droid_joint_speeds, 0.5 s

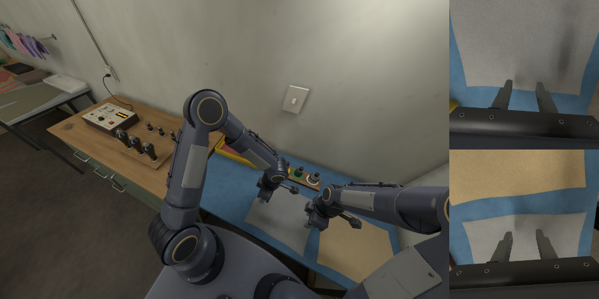R joints -31 31 -31 124 -10 30 106, 364 -181 887, 0 0 -100, -100 6 0, 40. L joints -15 45 21 111 -46 47 -24, 376 13 887, 0 1 -100, -100 6 0, 40. Torso joints 528. Base. Camera 42 36 1539, 58 31 -76, 47 -88 0

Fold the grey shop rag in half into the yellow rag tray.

[0.04, 0.06, 0.02, 0.01, 0.02, -0.07, -0.01, 0.63, 0.00, 0.04, -0.03, 0.01, -0.04, -0.05, 0.03, 0.64, 0.000, 0.000, 0.000, 0.000]
